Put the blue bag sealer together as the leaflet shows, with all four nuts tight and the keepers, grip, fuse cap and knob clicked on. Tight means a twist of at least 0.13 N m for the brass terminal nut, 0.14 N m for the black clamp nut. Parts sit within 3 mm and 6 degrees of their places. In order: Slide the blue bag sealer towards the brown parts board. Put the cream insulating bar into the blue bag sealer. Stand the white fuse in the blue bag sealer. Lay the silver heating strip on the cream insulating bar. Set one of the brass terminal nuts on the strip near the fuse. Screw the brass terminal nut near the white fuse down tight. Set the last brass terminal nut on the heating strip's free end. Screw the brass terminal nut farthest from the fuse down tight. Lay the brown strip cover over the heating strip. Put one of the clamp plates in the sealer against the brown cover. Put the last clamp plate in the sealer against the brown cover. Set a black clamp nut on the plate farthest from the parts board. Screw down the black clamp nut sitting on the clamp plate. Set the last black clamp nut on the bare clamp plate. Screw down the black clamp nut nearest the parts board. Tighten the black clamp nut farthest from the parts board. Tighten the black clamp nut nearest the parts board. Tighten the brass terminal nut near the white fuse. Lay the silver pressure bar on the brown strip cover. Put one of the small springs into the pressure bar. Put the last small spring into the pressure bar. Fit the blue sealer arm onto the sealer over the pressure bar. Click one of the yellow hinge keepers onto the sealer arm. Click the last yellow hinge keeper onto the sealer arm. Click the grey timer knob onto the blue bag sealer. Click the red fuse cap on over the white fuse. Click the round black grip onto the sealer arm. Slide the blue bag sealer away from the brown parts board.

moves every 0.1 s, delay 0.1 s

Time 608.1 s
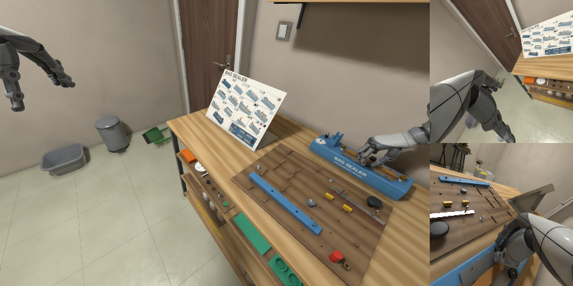C540 R647622368496600501409496541017t516533635i526566635m507567635r489543571e643561281 L403540342500600500495500400104t509510633i525388635m506387635r489387631e351516247

Ri500496500m500501500
Ri500495500m500501500
Rt501509498i499498499m500496499
Rt502520494i498493497m499490496r500500497
R500499499500501500500t502518495i498494497m499492497
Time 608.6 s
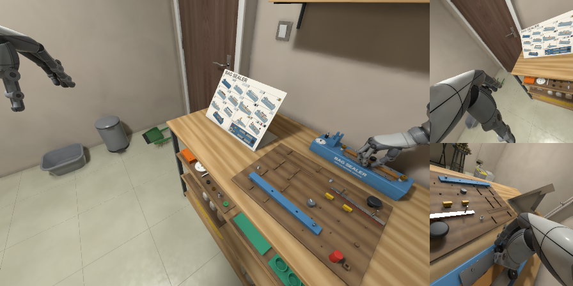C540 R647622368496600501409496541014t516532634i526562636m507565635r489543571e643561281 L404540342500600500495500400104t509510633i525388635m506387635r489387631e351516247

R499499499500507500500t502520494i498492497m500491496r500500497
R499499499500514500500t502522492i498490496m500490495r500500497
R499499499500520500500t502526490i497488495m499488494r500500497e510490478
R500499499501523500500t502524491i498490496m499488495r500500497 Le499504504
R500499499501525500500t502523491r500501497
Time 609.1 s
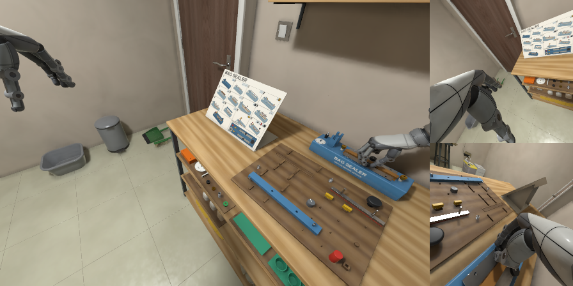C540 R647622368497600501417497556011t516535634i526561635m507564635r489543566e646558275 L403539342500600500495500400104t509510633i525388635m506387635r489387631e351516248

R501499500501525500500t502526490i498490496m500486494r500501497
R501499500500523500500t502529487i497489495m499483491r500501497
R501499500500519500500t503532485i497488494m498481490r500501498
R501499500501512500500t503532486i497488495
Rt503532486r500502499
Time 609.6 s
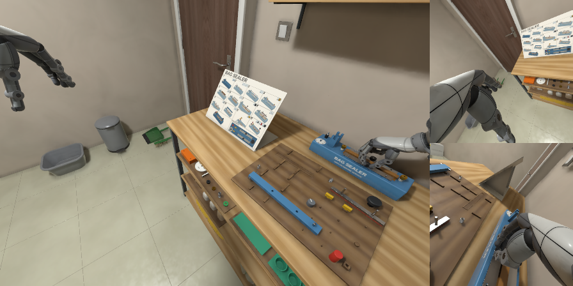C540 R647622368498600502445497584010t516536633i525559634m506565635r489545561e650551265 L403539342500600500495500400104t509510633i525388635m506387635r489387631e351516248

Rt502531486m501483491
Rt502531486
Rt501524491i498490496m501487494
Rt500508498i499496499m500495498
Rt500500499i500501500m499500500
R500499500500500500500t500500499m499501500
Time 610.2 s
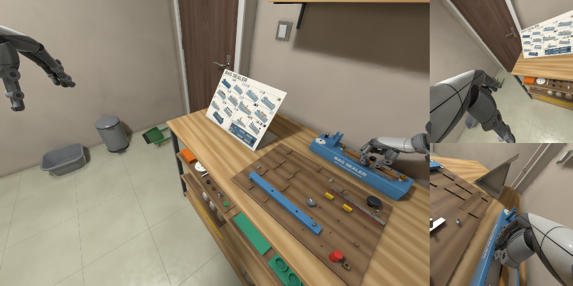C540 R647622368498600503449496586011t516535634i526561635m504564635r489547560e650551263 L403539342500600500495500400104t509510633i525388635m506387635r489387631e351516248

R500499499500497500500t500500499i500501500
R500499499500483500500i500501500m500501500
R500499499500469499500t500499500i500503500m500503500
R500499500500460500500t499497500i499504499m500504499
R499499500500459500500
